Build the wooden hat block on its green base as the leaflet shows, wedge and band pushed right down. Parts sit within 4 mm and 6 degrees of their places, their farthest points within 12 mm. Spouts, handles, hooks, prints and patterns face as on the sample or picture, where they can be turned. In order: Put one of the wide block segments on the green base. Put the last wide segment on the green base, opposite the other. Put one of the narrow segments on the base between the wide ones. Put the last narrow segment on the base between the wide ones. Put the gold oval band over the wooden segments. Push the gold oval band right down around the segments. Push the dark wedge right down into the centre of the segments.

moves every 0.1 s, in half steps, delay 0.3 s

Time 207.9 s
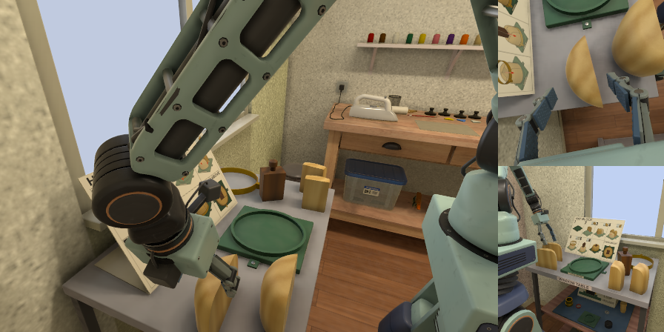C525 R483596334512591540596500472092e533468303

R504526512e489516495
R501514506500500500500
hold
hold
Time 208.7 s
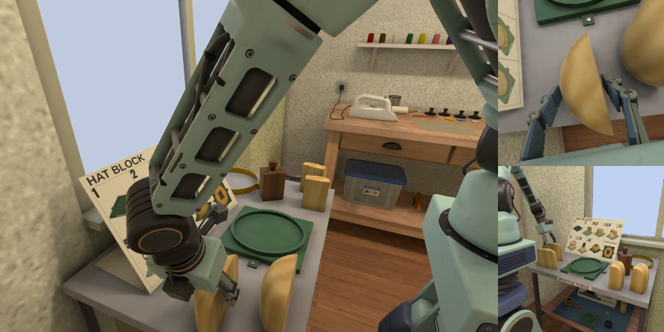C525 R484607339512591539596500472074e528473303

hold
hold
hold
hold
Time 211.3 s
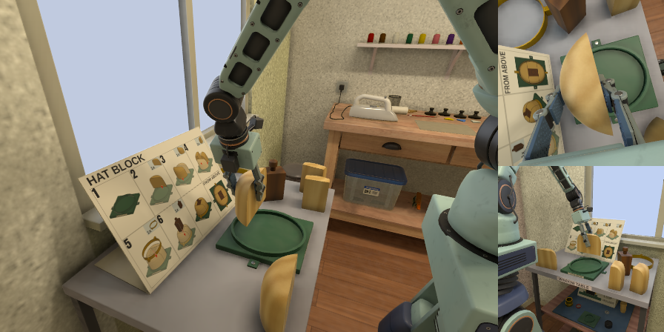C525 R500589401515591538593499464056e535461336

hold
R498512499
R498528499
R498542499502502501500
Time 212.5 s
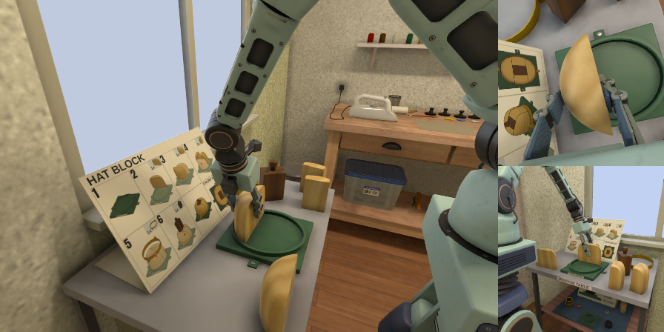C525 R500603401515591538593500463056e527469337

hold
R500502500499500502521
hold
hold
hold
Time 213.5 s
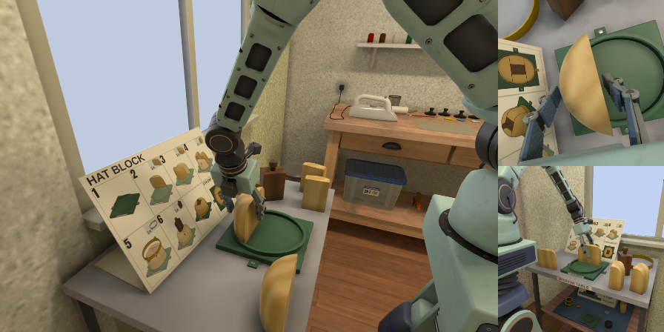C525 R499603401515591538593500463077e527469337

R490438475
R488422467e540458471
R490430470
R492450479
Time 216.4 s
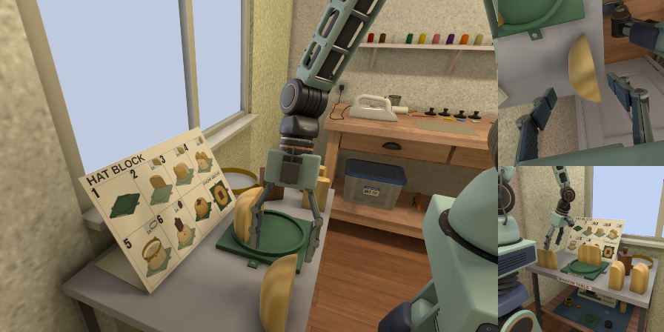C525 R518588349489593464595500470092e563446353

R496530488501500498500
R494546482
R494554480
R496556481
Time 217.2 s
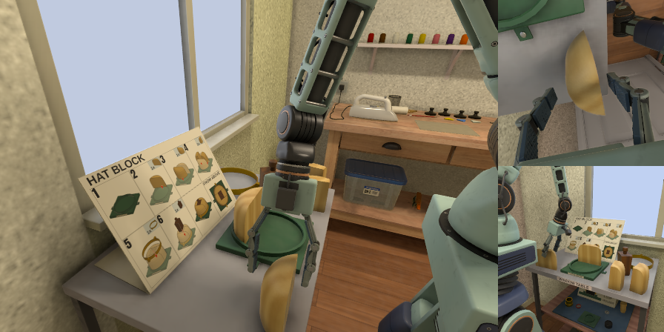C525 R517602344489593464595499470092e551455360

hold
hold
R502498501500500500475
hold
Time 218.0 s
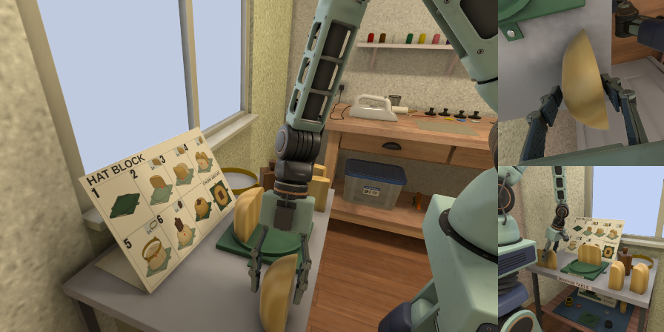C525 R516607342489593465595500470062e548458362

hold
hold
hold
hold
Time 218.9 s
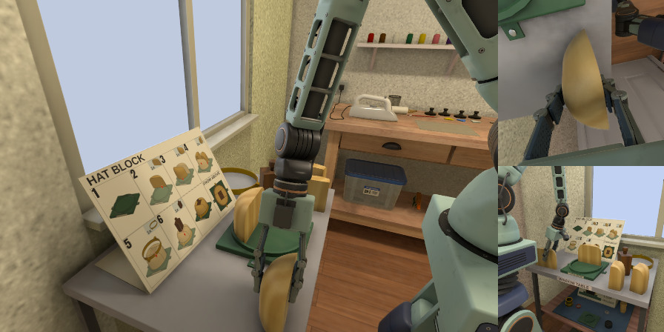C525 R515604342489593465595500468056e550455360

R482472503500536500500
R481474504500538500500
R481478504499538502500
R479480503499538502500
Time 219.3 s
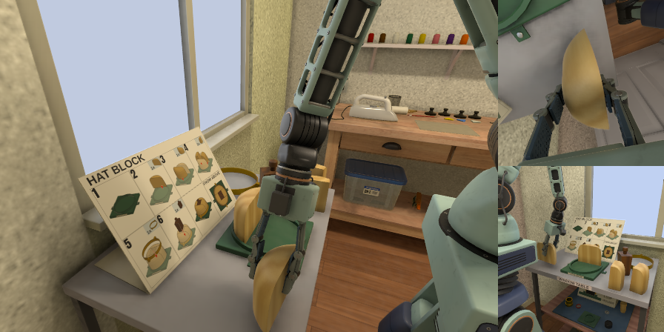C525 R512598343481593469585500447056e556450355

R478482505498538499500
R480482506498538499500
R480484506500538500500
R481486504500538500500
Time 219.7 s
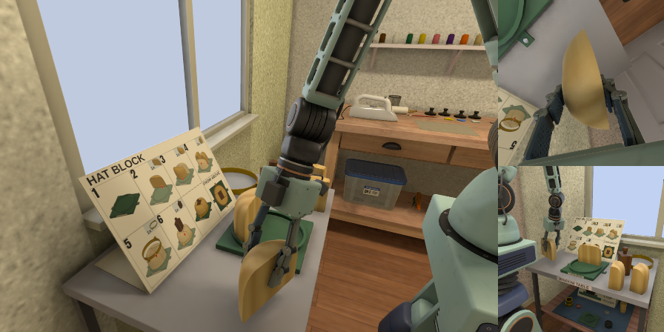C525 R508593344472593476566500424056e560447352

R481488504499538502500e506494483
R483490504499536502500e504494486
R486490503500536500500e505496489
R486492503500538500500e504496486
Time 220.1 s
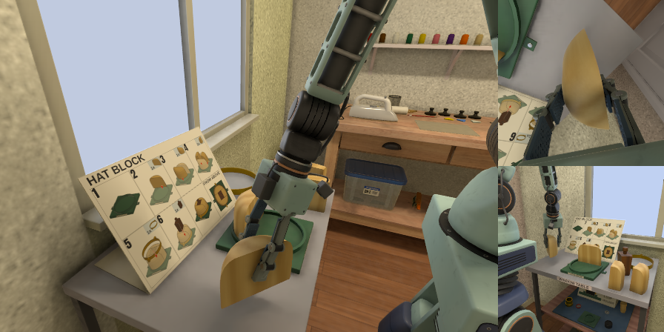C525 R503591345466593485541500409056e562445348

R489494503500540500500e497498470
R493494500500538500500e494496449
R496494500500538500500e490498440
R497496501500538500500e491500438
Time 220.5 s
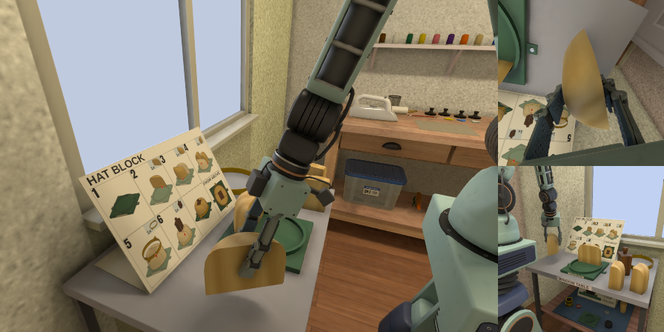C525 R500589346464593495513500401056e562444344

R499496502501538503500e493502439
R502496501501538503500
R506496501500540500500
R511498502500540500500
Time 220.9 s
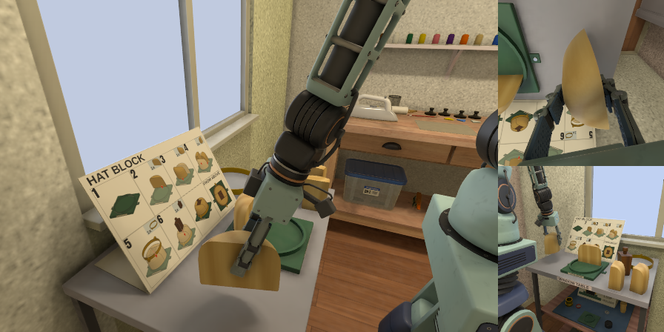C525 R499589346463593506484500401056e560444331

R511498505500538500500
R516498505500538500500
R516498508500538500500
R520498510500538500500e503506469
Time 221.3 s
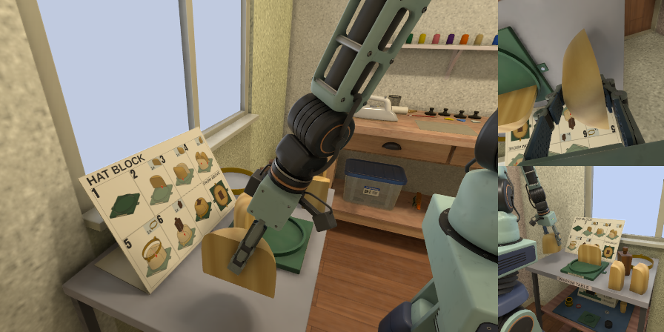C525 R501589346466593515459500409056e560444322

R523498512500538500500e504504482
R525498516500538500500e504504493
R528498520500540500500e502500497
R528498522500540500500e501500503
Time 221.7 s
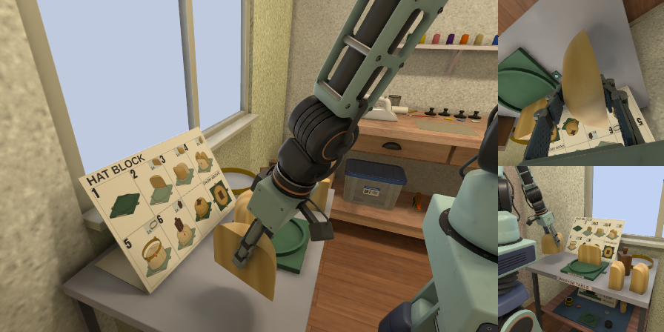C525 R505589349473593525432500427056e560446313

R532498527500538500500e499500509
R532498532500538500500e499500513
R532498536499538502500e496500514
R531498541502538501500e495500520
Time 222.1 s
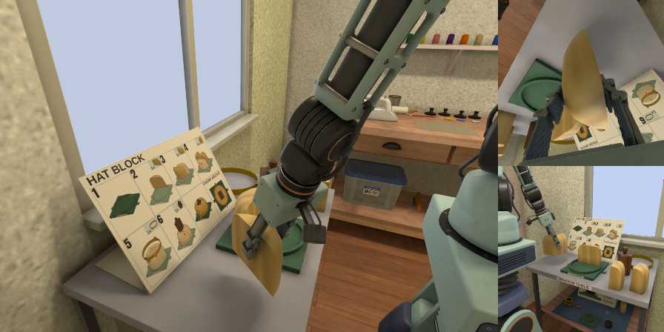C525 R512589354482593532414501450056e560446313

R534498544502538501500e494500525
R531498548500538500500e492500528
R532498551500540500500e490500534
R531498552500538500500e491504537
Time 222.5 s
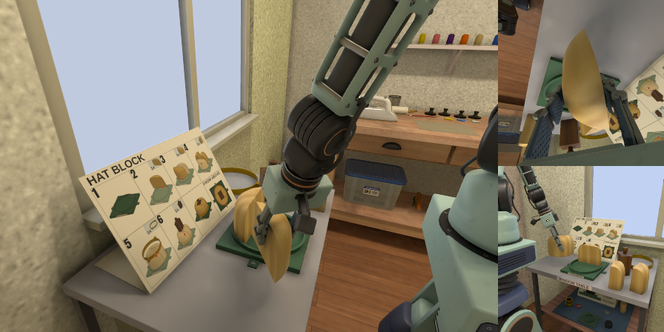C525 R518589361490593536404500473056e559446315

R528496553500538500500e493502538
R525496554502538501500e489504540
R523498554502538501500e488506542
R519498549500534500500e491506541
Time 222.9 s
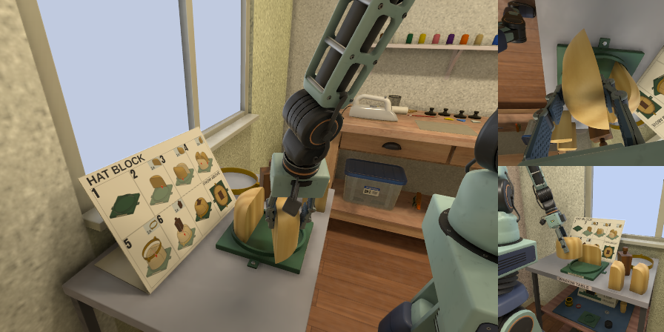C525 R525589374502593537400500506056e557446325

R515496545500528500500e493506538
R510496537502518501500e495506527
R506498528502510501500e497504517
R500498514e497504508
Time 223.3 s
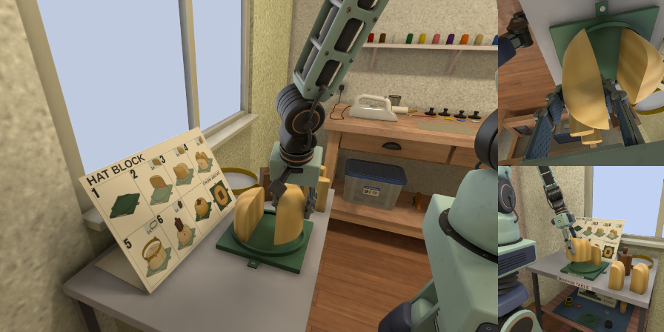C525 R529589385512593535405500532056e554447334

Re499502502
hold
hold
hold
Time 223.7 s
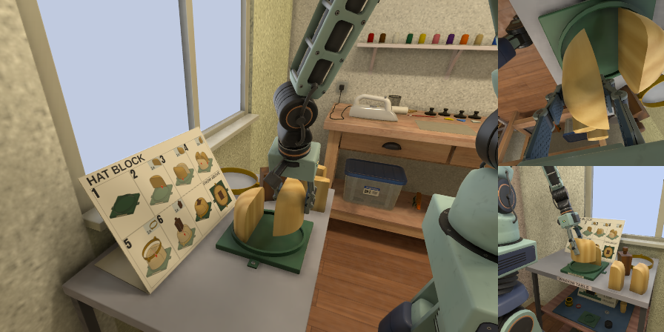C525 R530589389513593535407500536056e553447336

hold
R500512500
R502528501e477516514
R502538501e467522515
R503542499497502501500e461526509
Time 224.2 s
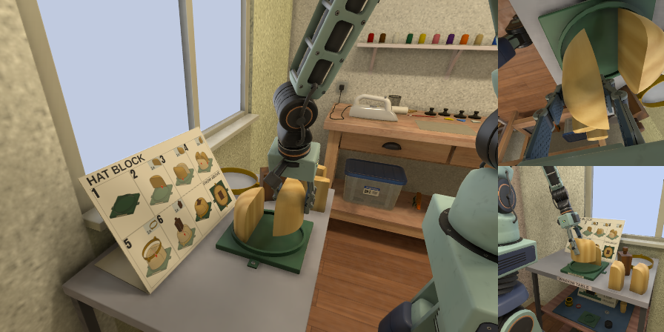C525 R530589389513593535407500536056e552448336

R501536498e464526501
R503528499e472522499
R504520498
R504516498
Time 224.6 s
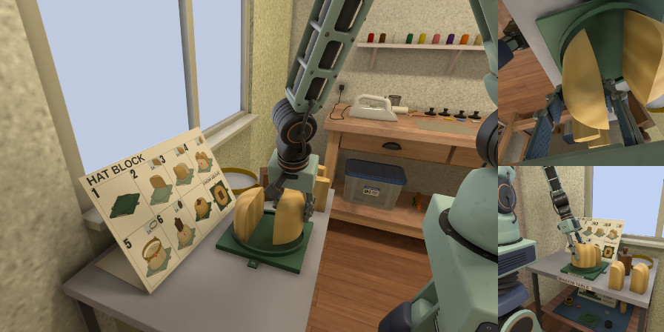C525 R530597389513593535407500536056e546452338

R503508499
hold
hold
hold
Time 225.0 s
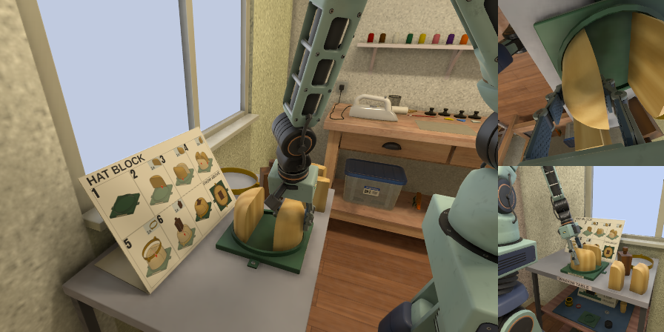C525 R531603389513593534407500537056e540456338

hold
R501500498
R503500499
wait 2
R503502499500500500521
hold
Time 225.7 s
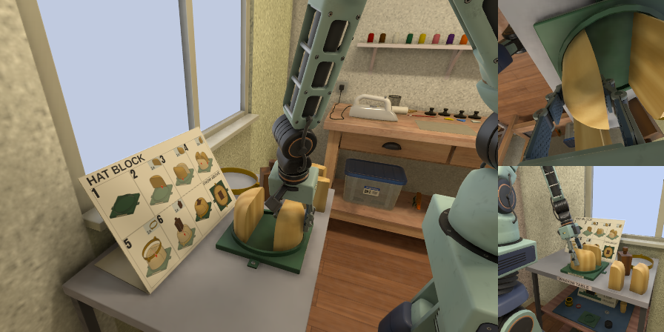C525 R531603389513593534407500536056e540456338

hold
hold
hold
hold
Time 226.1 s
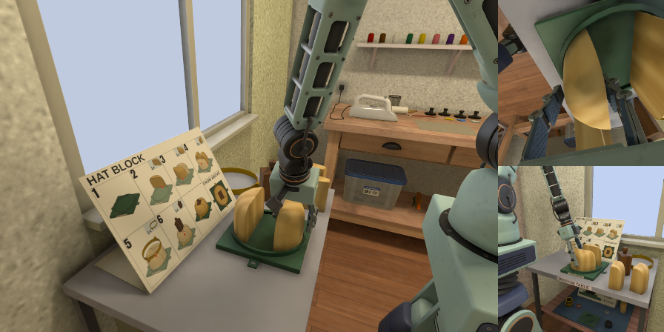C525 R531603389513593534407500536078e540456338

R498490496
R495472490
R493448481
R490426475
R489426472
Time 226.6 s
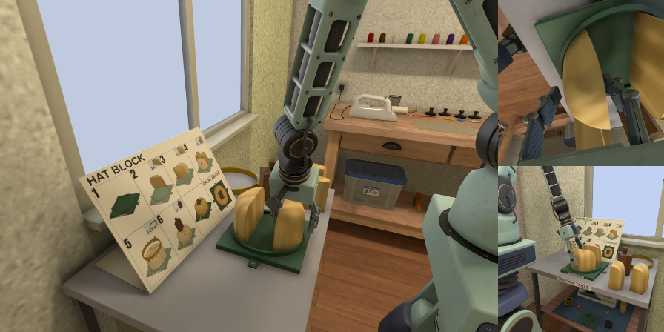C525 R531601388513593534407500536077e543454337

R493440477
R494464487
R496486495
hold
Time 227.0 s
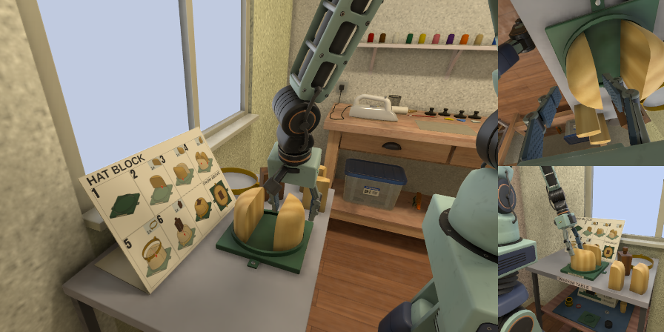C525 R529587383513593534407499536077e559445336

R500500500
hold
R501496510503504507497
R501490529508512517500
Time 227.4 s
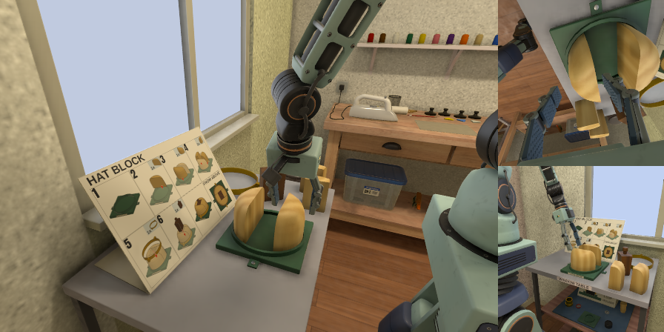C525 R528584382513593534407500536077e560444336

R503486544512518526500
R504484550513520529500
R506484551513522529500e516494486
R508484555511524528500e508496484
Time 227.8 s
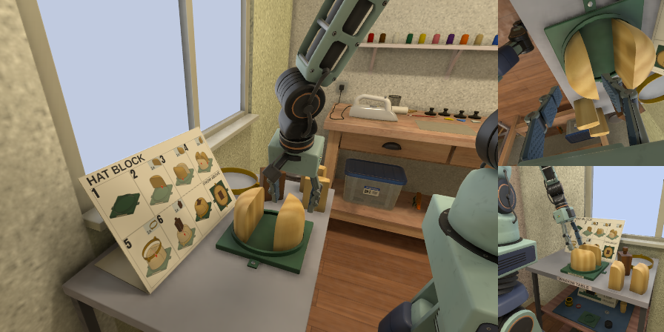C525 R528582386507592537410490542074e564443335

R508486555508522529500
R511486559506522528500
R514488561504524528500
R515488563502524527500
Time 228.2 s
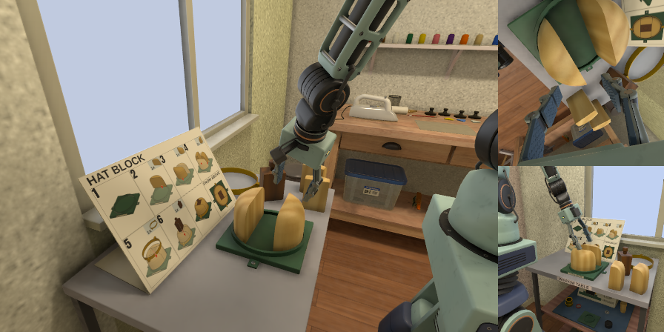C525 R529579396496590544421470553074e566442333

R515486566499526528500
R518486570499526528500
R522490570496526526500
R523492569492528524500
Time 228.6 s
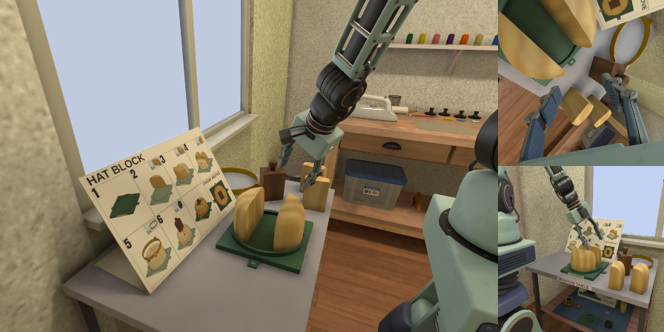C525 R533577411484587547442453566074e558445329

R528496569491528522500
R527498566489528521500
R525500565487528518500
R526502564483528515500e488518554
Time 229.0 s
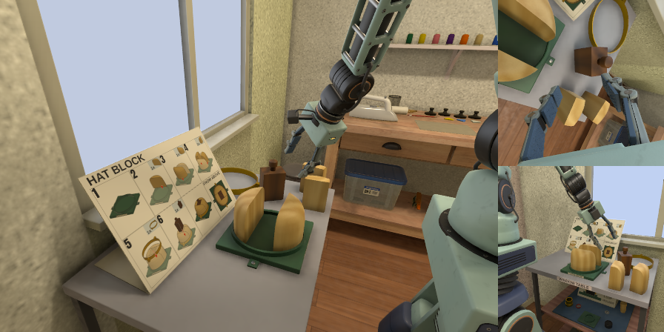C525 R537575424477585547463448577074e556446337

R528504560480530513500e474526550
R530508554479530511500e468532548
R530510550479530508500e463538548
R528512546478530505500
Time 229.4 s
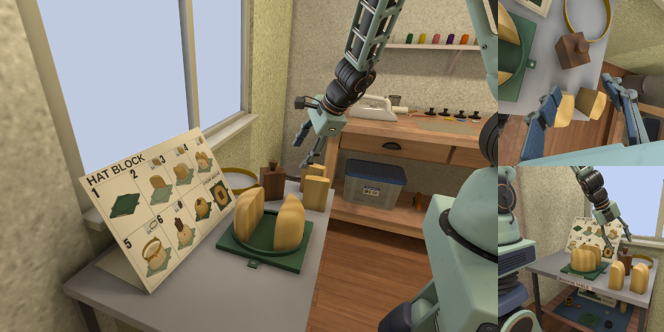C525 R543575440475587542491455589074e554451352

R526514542477528502500
R526518538477528500500
R528520531476528497500
R526522526477528495500
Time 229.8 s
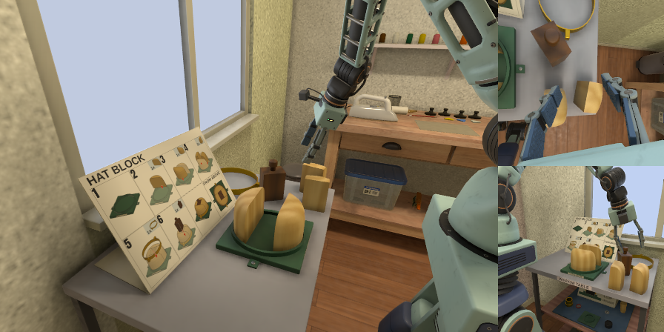C525 R550578450479593531513471595074e545460363

R524522522476528492500
R522522518476528490500
R519524514477526488500
R520526510478526486500
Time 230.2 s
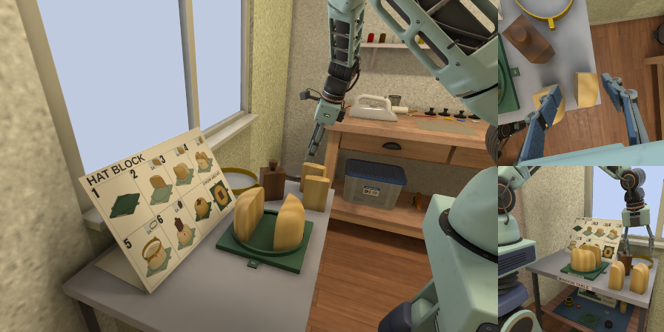C525 R555582457487598517533488594074e539472374

R516520505484520488500
R508510503
hold
hold
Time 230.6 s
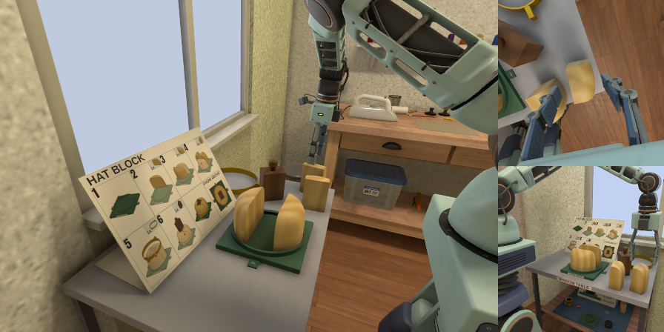C525 R560587459499600501550499587074e536484382

R500500500
R500502500
R500514500
R500530500
